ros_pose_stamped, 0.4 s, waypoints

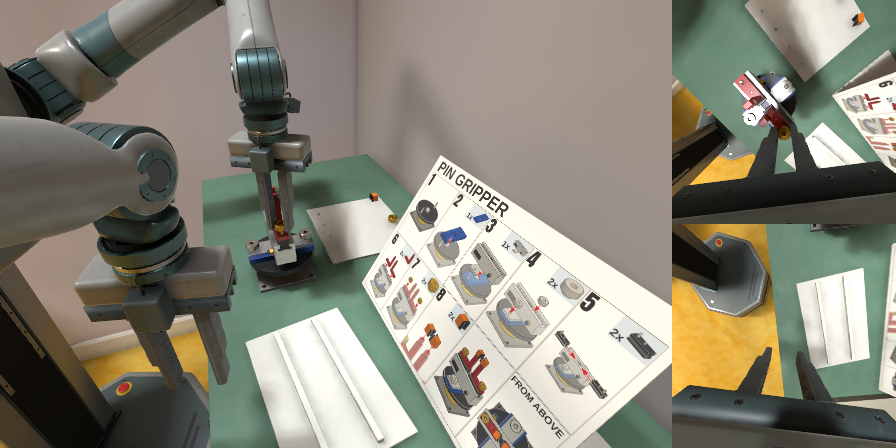R 486 -218 148, 0 0 -100, 99 10 0, 44. L 538 86 159, 0 0 -100, 98 -22 0, 23. Base. Camera 666 -472 519, -4 84 -55, 100 2 -3
right_pose: {position: {x: 0.4857, y: -0.2184, z: 0.1484}, orientation: {x: -0.670, y: -0.742, z: 0.000, w: 0.000}}
right_gripper: {position: 0.0444}
left_pose: {position: {x: 0.5378, y: 0.0862, z: 0.1591}, orientation: {x: -0.782, y: -0.624, z: -0.001, w: 0.001}}
left_gripper: {position: 0.0227}
base: {forward: 0.0000, left: 0.0000, turn_left: 0.000}

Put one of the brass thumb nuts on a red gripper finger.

right_pose: {position: {x: 0.4859, y: -0.2182, z: 0.1484}, orientation: {x: -0.670, y: -0.742, z: 0.000, w: 0.000}}
left_pose: {position: {x: 0.5373, y: 0.0862, z: 0.1533}, orientation: {x: -0.782, y: -0.624, z: 0.000, w: 0.001}}
left_gripper: {position: 0.0004}
base: {forward: 0.0000, left: -0.0001, turn_left: 0.000}
